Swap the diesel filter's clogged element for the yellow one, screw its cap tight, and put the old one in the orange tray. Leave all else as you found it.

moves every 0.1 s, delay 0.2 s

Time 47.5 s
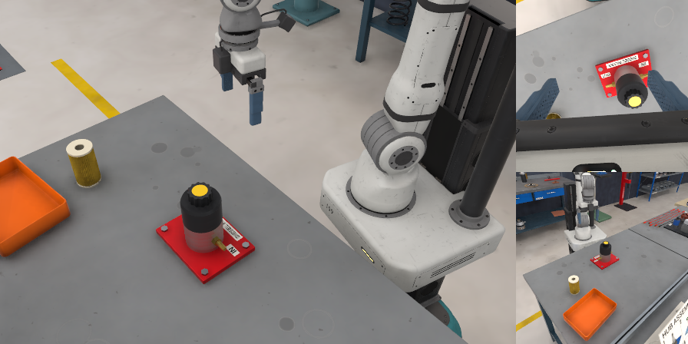C543 R492648449501600500545499411110e584583470

hold
B504500500
B514500500
B527500500
B536500501
B538500501
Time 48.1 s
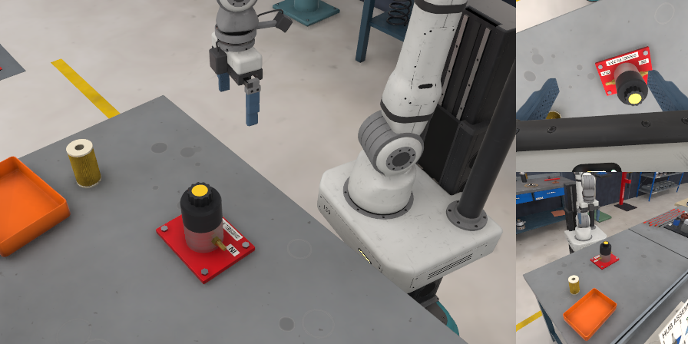C543 R488647447501600499545499411110e579583467

B535500501
B525500501
B513500501
hold
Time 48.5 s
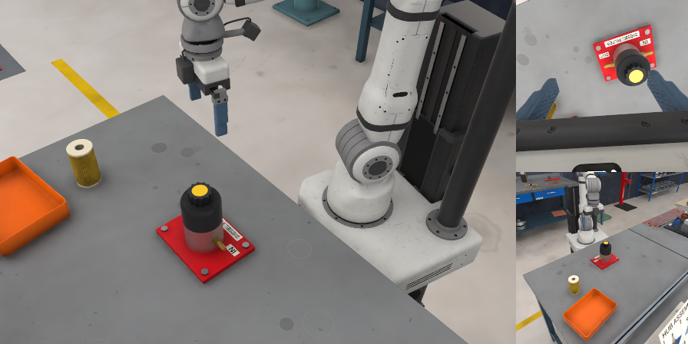C543 R476648441501600500545499411110e569583462

hold
hold
hold
hold
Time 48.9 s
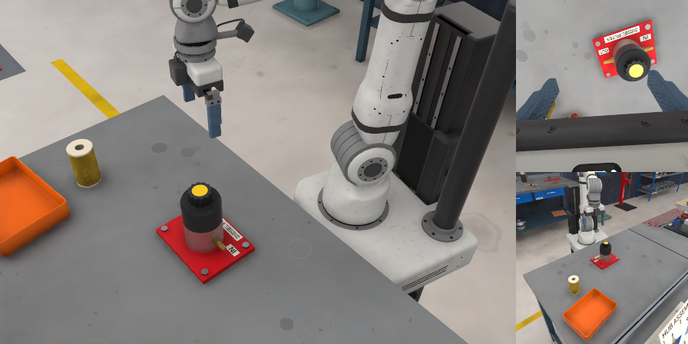C543 R474648440501600500545499411110e566583461

R500500496500512500465 B500500500
R499500492500525501500
R498501488500537501500
R498502486500545501500
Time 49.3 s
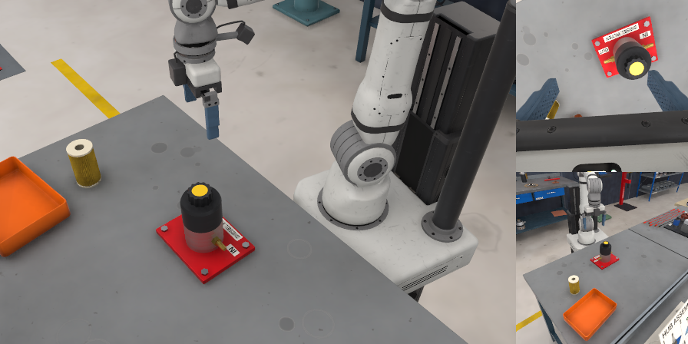C543 R474648439501600500535499406106e566583461

R498504484500549500500
R498506482499550500500
R498509482499550500500
R498511483499550500500
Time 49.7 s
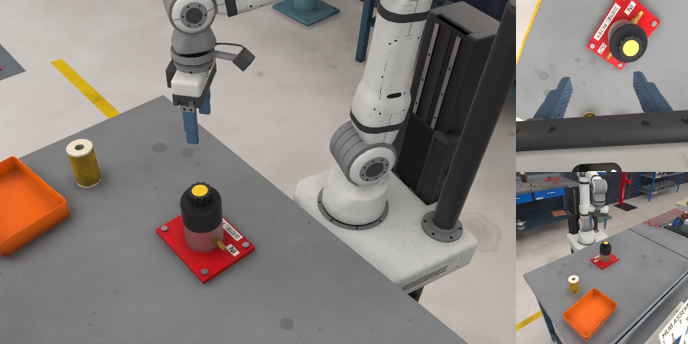C543 R474649433500600500474501403075e564583461

R498515485499550500500
R499517487499551500500
R499519490499552500500
R499519492499553501500
